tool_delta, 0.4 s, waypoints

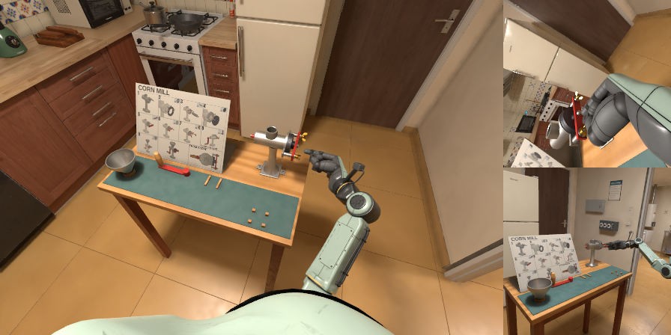R 194 564 558, -79 3 62, 58 37 72, 0, tips 27 53 97, 22 65 151, 8 53 89, -14 49 80. Base. Head 31 49. Camera 738, 0 75 66, 100 0 0

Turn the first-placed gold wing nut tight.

R505540504504509474500t500499500i501493499m500500500r500500500 B500500500 E499500
